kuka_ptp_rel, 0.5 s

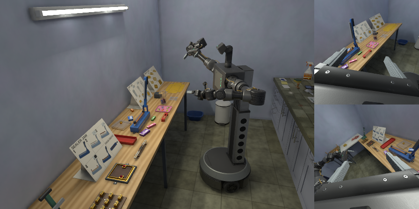R joints 126 44 -53 135 -68 4 -11, 388 -87 612, 58 74 -34, 71 -66 -23, 110. L joints 38 98 -34 128 -14 32 -118, 424 318 398, 42 -87 -28, -86 -27 -44, 110. Torso joints 762. Base. Camera 763 1961 1076, -2 -91 -41, -100 5 -6

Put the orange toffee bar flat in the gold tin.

R: PTP_REL {A1 1.80, A2 0.03, A3 0.68, A4 1.45, A5 -0.38, A6 0.76, A7 2.43}
L: PTP_REL {A1 0.41, A2 3.12, A3 -2.61, A4 1.75, A5 4.03, A6 0.06, A7 0.48}
SET_base({forward 106.5, left 0.0, turn_left 0.00})
